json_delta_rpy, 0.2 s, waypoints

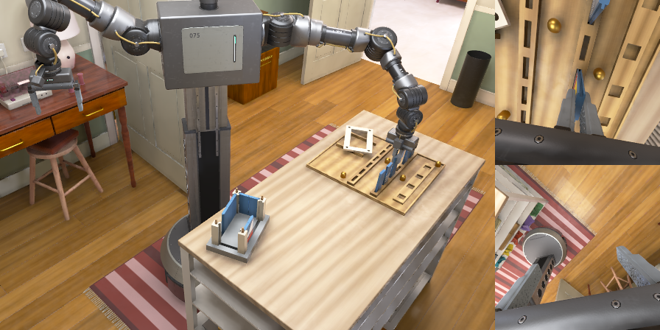R 344 -506 445, 0 0 -100, 0 -100 0, 110. L 359 699 101, 0 0 -100, 80 60 0, 8. Base. Camera 1608 -226 1141, -77 19 -61, 22 98 3

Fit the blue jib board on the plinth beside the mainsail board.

{"right": {"position": {"x": -0.5, "y": -0.5, "z": -0.1}}, "left": {"position": {"x": 0.0, "y": -0.6, "z": 44.8}, "grip": 0.00}}
